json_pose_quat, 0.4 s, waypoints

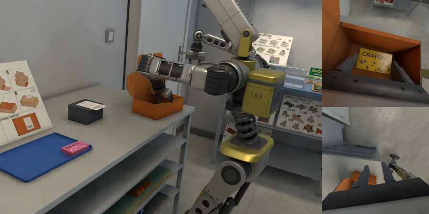R 443 -348 191, 0 0 -100, -88 -48 0, 35. L 470 -129 24, -2 -57 -82, -100 4 1, 94. Base. Camera -392 1252 540, 52 -80 -31, -82 -57 10
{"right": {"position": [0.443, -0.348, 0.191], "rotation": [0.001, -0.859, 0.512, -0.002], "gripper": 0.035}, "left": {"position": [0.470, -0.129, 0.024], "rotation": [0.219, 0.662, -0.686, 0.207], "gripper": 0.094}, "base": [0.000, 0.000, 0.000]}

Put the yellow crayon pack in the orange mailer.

{"left": {"gripper": 0.109}}
